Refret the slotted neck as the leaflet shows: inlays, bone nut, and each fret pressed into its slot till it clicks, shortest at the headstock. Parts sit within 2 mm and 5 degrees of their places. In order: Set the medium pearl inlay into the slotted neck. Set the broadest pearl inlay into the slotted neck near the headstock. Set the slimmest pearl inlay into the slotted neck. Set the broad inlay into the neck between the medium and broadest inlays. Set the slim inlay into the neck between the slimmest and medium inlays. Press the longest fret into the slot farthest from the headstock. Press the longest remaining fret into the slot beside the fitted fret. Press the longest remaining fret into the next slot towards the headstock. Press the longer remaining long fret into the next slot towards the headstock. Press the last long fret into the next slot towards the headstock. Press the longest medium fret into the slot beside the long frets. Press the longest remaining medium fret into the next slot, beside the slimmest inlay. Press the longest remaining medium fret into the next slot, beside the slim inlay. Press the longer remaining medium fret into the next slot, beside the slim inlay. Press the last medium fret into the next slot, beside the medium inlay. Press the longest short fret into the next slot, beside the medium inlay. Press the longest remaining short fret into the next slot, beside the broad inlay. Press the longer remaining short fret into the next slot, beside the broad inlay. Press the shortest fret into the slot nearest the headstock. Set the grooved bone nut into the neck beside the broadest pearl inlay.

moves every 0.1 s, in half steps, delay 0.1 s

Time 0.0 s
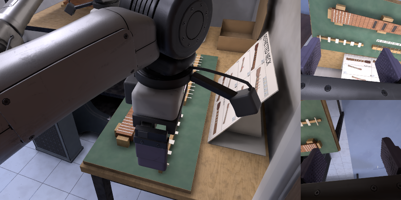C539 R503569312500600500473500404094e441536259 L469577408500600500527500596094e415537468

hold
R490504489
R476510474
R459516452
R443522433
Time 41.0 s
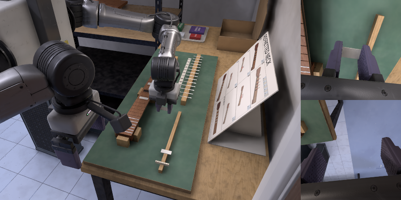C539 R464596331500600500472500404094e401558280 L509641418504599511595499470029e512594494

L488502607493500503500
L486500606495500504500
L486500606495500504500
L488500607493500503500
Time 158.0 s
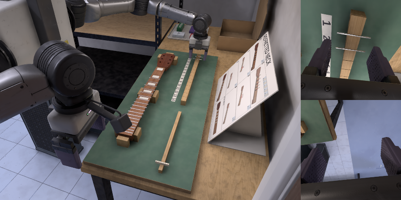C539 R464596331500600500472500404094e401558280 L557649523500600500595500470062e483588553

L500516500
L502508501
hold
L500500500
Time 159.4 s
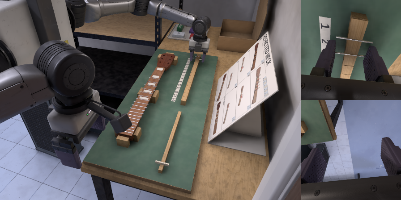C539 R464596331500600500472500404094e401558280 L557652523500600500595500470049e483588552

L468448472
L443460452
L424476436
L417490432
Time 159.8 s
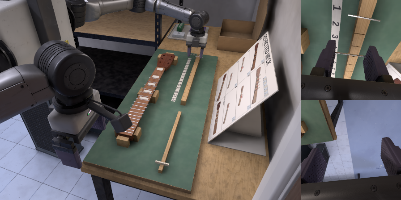C539 R464596331500600500472500404094e401558280 L549642516500600501595500470049e478585557

L416500429
L416502429
L416502429
L416502429
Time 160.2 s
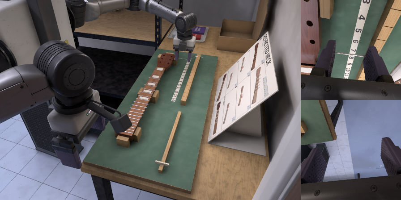C539 R464596331500600500472500404094e401558280 L531641501500600500595500470049e475585559

L418502430e504500498
L418502430e512500491
L418502430
L422506435
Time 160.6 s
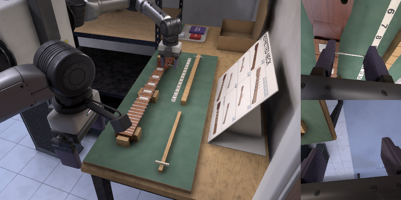C539 R464596331500600500472500404094e401558280 L514642487500600500595500470049e477585558

L441516451
L465524470
L485518486
L495506497
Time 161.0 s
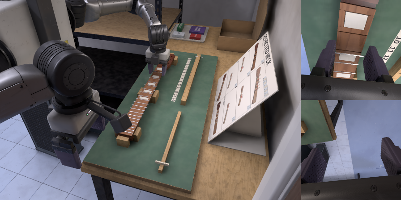C539 R464596331500600500472500404094e401558280 L504645478500600500595500470049e480588555

hold
L500500500
hold
L502504501
L502508501
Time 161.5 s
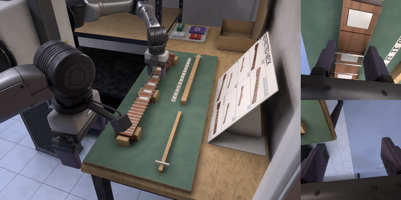C539 R464596331500600500472500404094e401558280 L504645478500600500595500470049e480588555

L502510501
L500510500
L500508500
L500512500
L500514500
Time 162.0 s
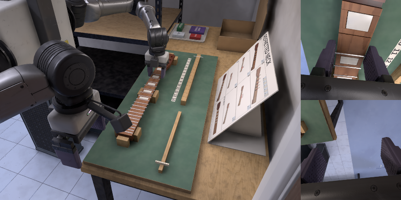C539 R464596331500600500472500404094e401558280 L504647478500600500595500470049e480589555

L500516500
hold
hold
hold
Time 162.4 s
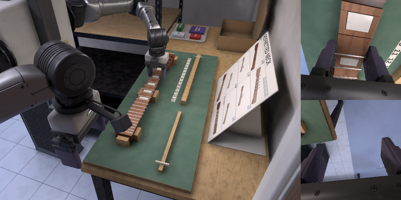C539 R464596331500600500472500404094e401558280 L504647478500600500595500470049e480589555

L500504500
L500496500
L500494500
hold
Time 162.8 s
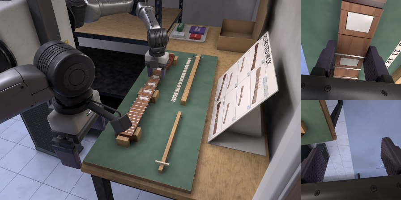C539 R464596331500600500472500404094e401558280 L504647478500600500595500470049e480589555

hold
hold
L502500501
L502502501500500500510
L500502500
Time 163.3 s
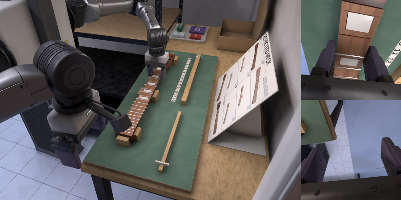C539 R464596331500600500472500404094e401558280 L504647478500600500595500470049e480589555

hold
L500500500
hold
hold
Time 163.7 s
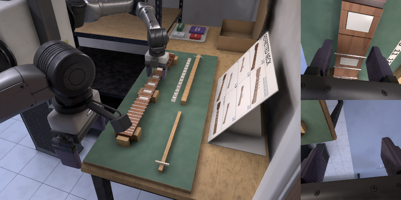C539 R464596331500600500472500404094e401558280 L504647478500600500595500470059e480589555

L500492500
L502482504
L523474521500500500503
L544472540
L563480558
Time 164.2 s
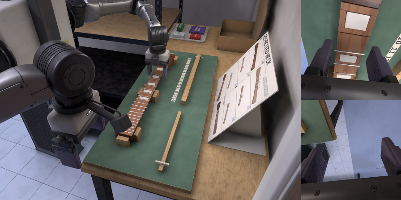C539 R464596331500600500472500404094e401558280 L507643480500600500595500470059e478587557

L573492569
L578500572
L578500572501500498500
L578500572
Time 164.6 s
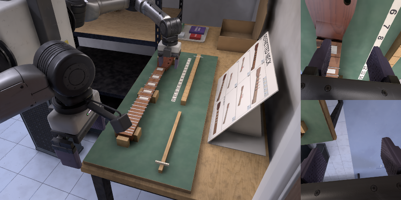C539 R464596331500600500472500404094e401558280 L522642495499600500595501470062e474585560

L577500574
L578500572e507490497
L578500572e511492493
L581498571
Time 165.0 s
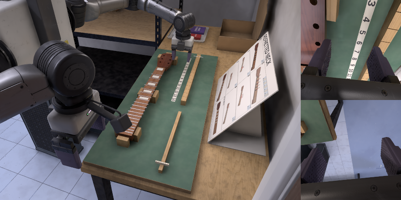C539 R464596331500600500472500404094e401558280 L538642510500600500595500470062e475583559

L578502572
L577510569
L571522565
L548534545
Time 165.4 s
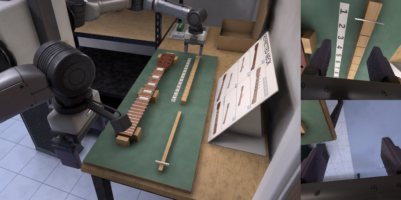C539 R464596331500600500472500404094e401558280 L554643525500600500595500470062e480585555

L524540522
L508530507
hold
hold
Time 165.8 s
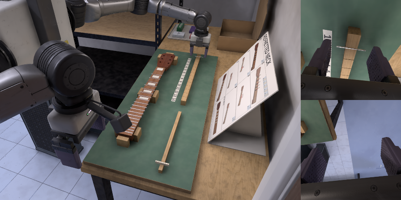C539 R464596331500600500472500404094e401558280 L559649530500600500595500470062e482588553

hold
L500510500
L503518499
L503516499
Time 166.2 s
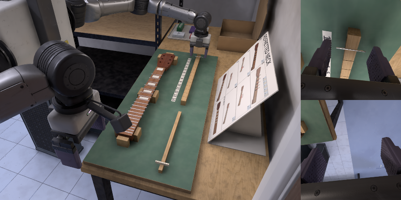C539 R464596331500600500472500404094e401558280 L559650530500600500595500470062e483588553

L503508499
hold
hold
L499500502500500500476
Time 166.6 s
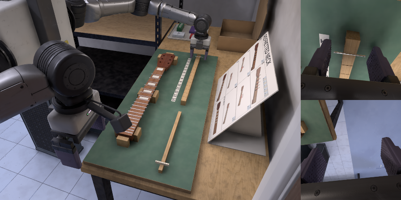C539 R464596331500600500472500404094e401558280 L560652530500600500595500470062e483589552

hold
hold
hold
hold
hold
